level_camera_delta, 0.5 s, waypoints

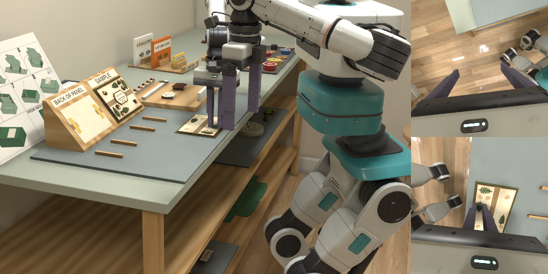R 40 596 1668, 0 100 0, -95 0 31, 18. L 86 419 1230, 0 100 0, 44 0 90, 126. Base. Camera 626, 1 36 93, 100 -2 0

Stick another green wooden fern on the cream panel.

R500503500500500500515 L500500500 B500500500
